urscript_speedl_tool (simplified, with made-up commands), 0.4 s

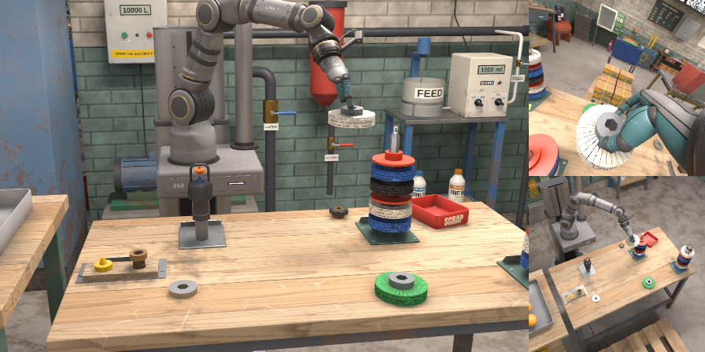R 185 232 1229, 36 93 -4, -12 0 -99, 28, tips 13 10 104, 12 65 105, 5 37 53. Base. Camera 559, 0 30 95, 100 0 0

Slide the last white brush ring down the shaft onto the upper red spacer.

speedl(in_tool([0.164, -0.116, 0.078, 0.08, 0.01, -0.21]), a=5)
rq_move(214)
set_thumb([0.000, 0.000, 0.000])
set_index([0.000, 0.000, 0.000])
set_middle([0.000, 0.001, -0.003])
set_base([0.000, 0.000, 0.000])
